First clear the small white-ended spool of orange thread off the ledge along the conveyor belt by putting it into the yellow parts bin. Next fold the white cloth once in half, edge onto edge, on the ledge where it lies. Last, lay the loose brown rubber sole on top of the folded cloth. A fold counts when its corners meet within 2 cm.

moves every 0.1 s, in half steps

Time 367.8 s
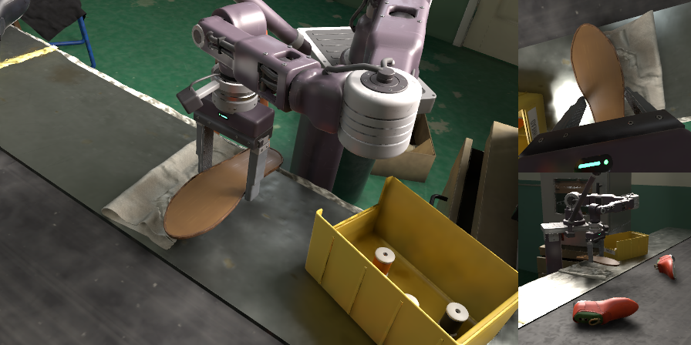C540 R502639406501600499418501558083e536568356

R422506560502504502500e397510538
R436514549502504502500e423514533
R462524527e457520520
R484528511e483524509
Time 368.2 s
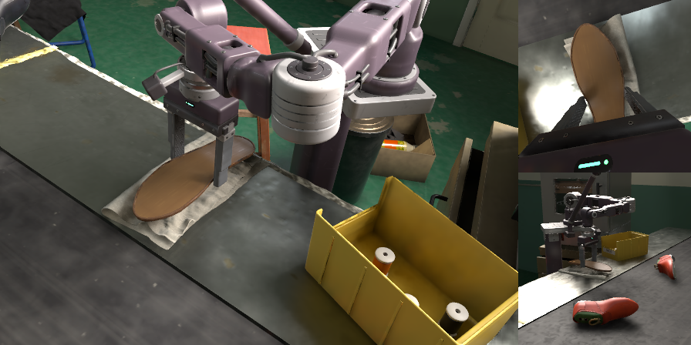C540 R490642415501600500420501560083e520570363

R496520503
R500510500
hold
hold
R500498500
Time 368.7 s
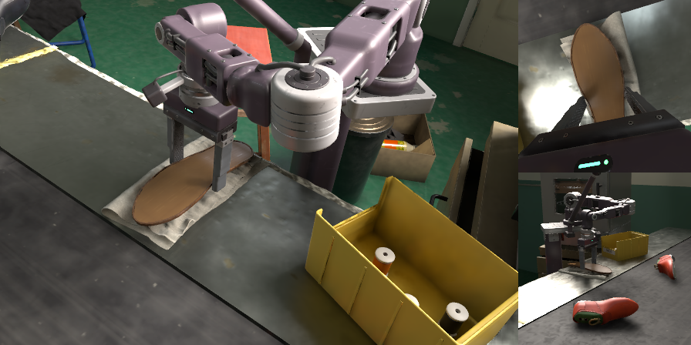C540 R489644416500600500420500560083e520573363

hold
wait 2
R500510500
R500520500
R500526500
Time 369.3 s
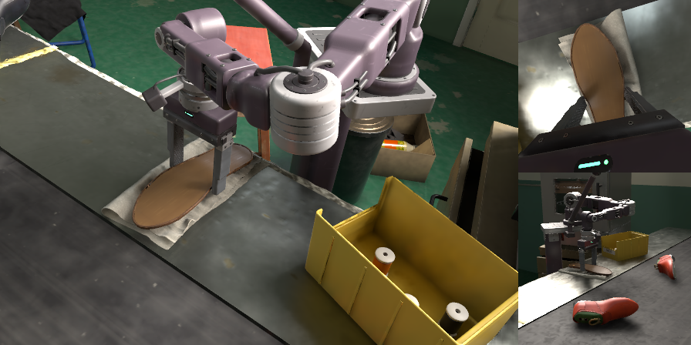C540 R489646416500600500420500560083e520574363

R500524500
R500520500
R500516500500500500512
hold
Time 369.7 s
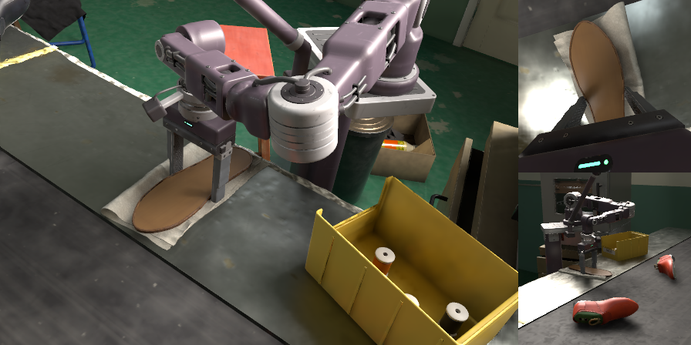C540 R489651416500600500420500560083e520577363

hold
hold
hold
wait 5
R500484500
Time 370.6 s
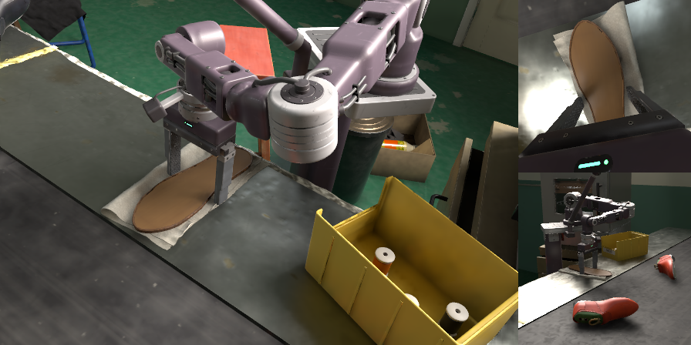C540 R489650416500600500420500560095e520577363

R500462498
R501440484e512458490
R504426469e531448482
R506424448e550446476
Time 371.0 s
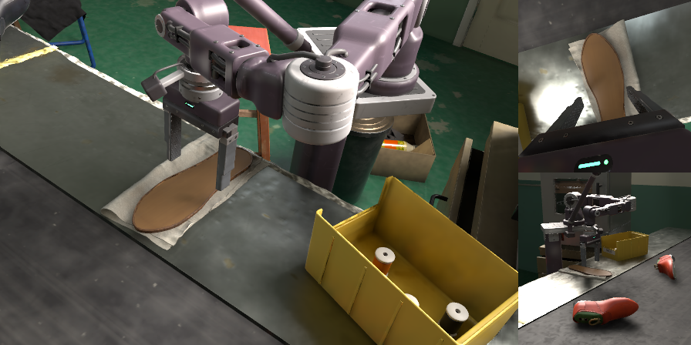C540 R490638412500600500420500560095e523569361

R508430435e563448476
R509436431e565454478
R510442435e560460483
R507456450e545470489
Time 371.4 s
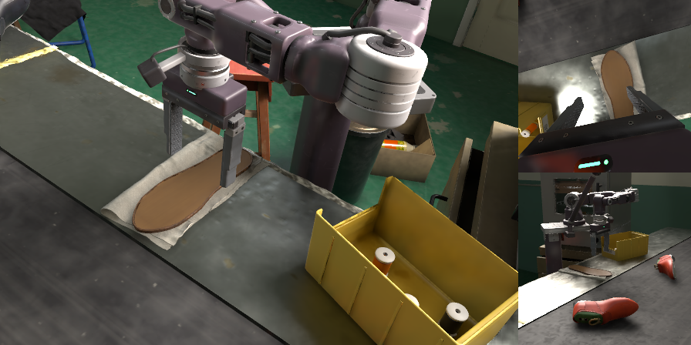C540 R492626399500600501420500560095e535560357

R504472467e528482495
R503486483498500500500
hold
hold
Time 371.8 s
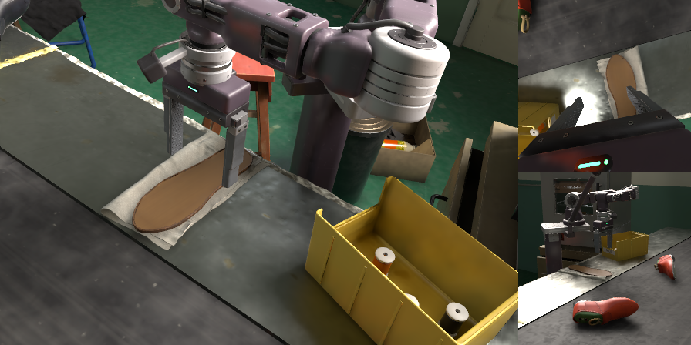C540 R492623396500600500420500560095e539557356

hold
hold
hold
hold
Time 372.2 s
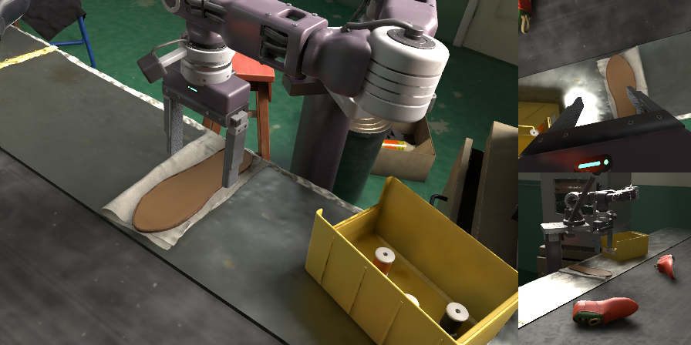C540 R492623396500600500420500560095e538557356

hold
hold
hold
hold
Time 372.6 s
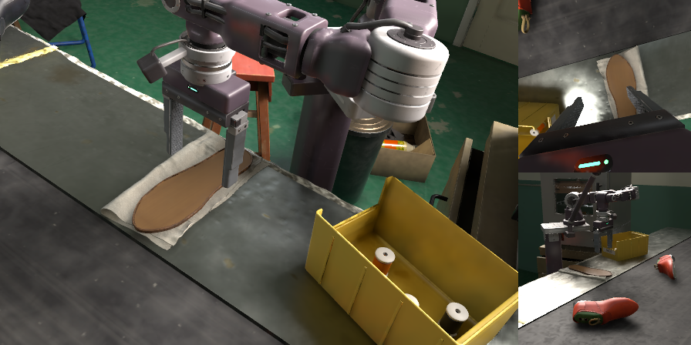C540 R492623396500600500420500560095e538557356

done
